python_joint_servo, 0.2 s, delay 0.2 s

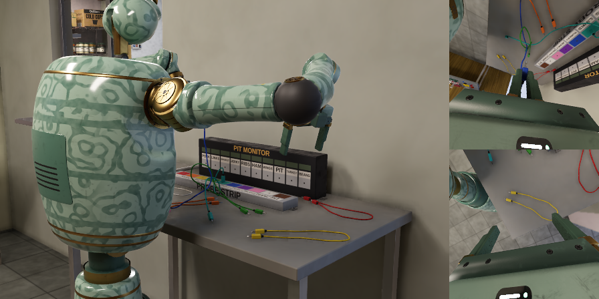R joints 151 86 -132 119 145 -106 -12, 375 -366 1082, 6 29 -95, 98 -21 0, 110. L joints 110 53 -85 125 130 -79 -157, 400 104 1124, 10 -50 -86, 96 28 -5, 11. Torso joints 328. Base. Camera -683 -1152 1311, 69 70 -18, 71 -70 0
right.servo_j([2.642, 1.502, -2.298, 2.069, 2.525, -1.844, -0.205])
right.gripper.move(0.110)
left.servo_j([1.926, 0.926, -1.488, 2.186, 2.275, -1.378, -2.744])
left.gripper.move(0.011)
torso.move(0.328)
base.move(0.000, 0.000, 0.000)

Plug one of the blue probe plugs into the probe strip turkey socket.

right.servo_j([2.643, 1.501, -2.297, 2.070, 2.525, -1.845, -0.203])
left.servo_j([2.025, 1.021, -1.328, 2.246, 2.497, -1.302, -2.647])
left.gripper.move(0.000)
